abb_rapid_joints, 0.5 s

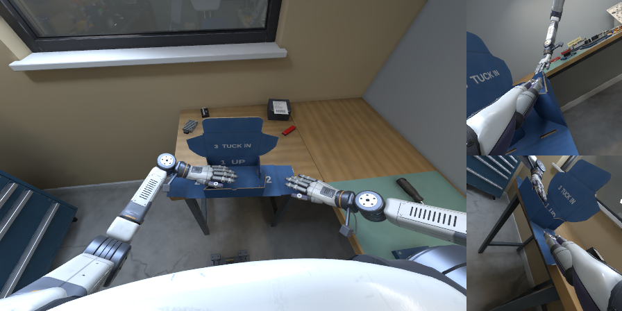R joints -35 82 -15 116 126 -2 -80, 361 -332 864, 24 8 -97, 68 69 22, 30, tips 55 104 75, 27 143 97, 4 154 102, -17 141 102, -39 120 88. L joints 23 17 -29 76 90 -82 -74, 446 27 867, -24 -44 -86, 3 89 -46, 29, tips 51 -105 74, 27 -144 96, 5 -154 102, -18 -144 98, -40 -123 85. Torso joints 798. Base. Head -7 52. Camera 120 -9 1503, 61 -7 -79, -12 -99 0
T_ROB_R: MoveAbsJ [-35.1,81.7,-14.8,115.8,126.4,-1.6,-80.3], vmax, fine, tool0;
T_ROB_R: g_MoveTo 29.8;
T_ROB_R: Set_thumb [55.4,103.9,74.6];
T_ROB_R: Set_index [26.8,143.5,96.9];
T_ROB_R: Set_middle [3.8,153.8,101.7];
T_ROB_R: Set_ring [-17.1,141.4,101.9];
T_ROB_R: Set_little [-39.5,120.5,88.3];
T_ROB_L: MoveAbsJ [22.7,17.1,-28.6,76.3,90.5,-82.0,-74.0], vmax, fine, tool0;
T_ROB_L: g_MoveTo 28.5;
T_ROB_L: Set_thumb [50.9,-105.3,74.0];
T_ROB_L: Set_index [27.1,-144.2,96.4];
T_ROB_L: Set_middle [4.9,-153.5,101.9];
T_ROB_L: Set_ring [-17.5,-144.3,98.0];
T_ROB_L: Set_little [-39.8,-122.6,85.0];
Set_torso [797.8];
Set_base [0.0,0.0,0.0];
Set_head [-6.7,52.1];

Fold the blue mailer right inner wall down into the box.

T_ROB_R: MoveAbsJ [-61.8,74.0,4.0,120.7,128.2,6.2,-92.5], vmax, fine, tool0;
T_ROB_R: g_MoveTo 29.9;
T_ROB_R: Set_thumb [55.8,104.2,74.7];
T_ROB_R: Set_index [26.9,143.4,97.0];
T_ROB_R: Set_middle [3.9,153.8,101.7];
T_ROB_R: Set_ring [-17.4,144.4,97.9];
T_ROB_R: Set_little [-40.0,122.6,85.3];
T_ROB_L: MoveAbsJ [22.6,16.6,-28.5,73.4,91.0,-82.5,-75.5], vmax, fine, tool0;
T_ROB_L: g_MoveTo 31.0;
T_ROB_L: Set_thumb [54.4,-103.3,75.9];
T_ROB_L: Set_index [27.1,-144.4,96.7];
T_ROB_L: Set_middle [4.4,-153.3,102.1];
T_ROB_L: Set_ring [-17.6,-144.5,97.8];
T_ROB_L: Set_little [-40.0,-123.0,84.7];
Set_torso [795.2];
